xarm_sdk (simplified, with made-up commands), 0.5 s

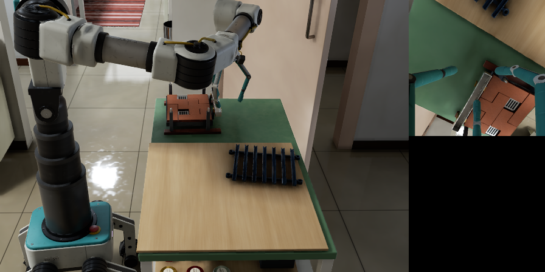R 563 11 116, 2 0 -100, -99 12 -2, 80, tips 0 -48 199, 39 23 199, -39 23 199. Camera 264 -1342 840, 14 83 -53, 99 -16 2
arm.set_servo_cartesian([563.1, 11.1, 116.3, -178.8, 0.1, -97.1])
arm.set_gripper_position(389)
arm.move_thumb(0.0, -48.4, 199.4)
arm.move_index(39.1, 23.0, 199.0)
arm.move_middle(-39.2, 22.8, 199.1)

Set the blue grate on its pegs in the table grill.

arm.set_servo_cartesian([604.1, -156.5, 105.7, -179.8, 0.0, -102.6])
arm.set_gripper_position(480)
arm.move_thumb(0.0, -55.3, 199.4)
arm.move_index(48.2, 28.2, 198.9)
arm.move_middle(-48.3, 28.0, 199.0)
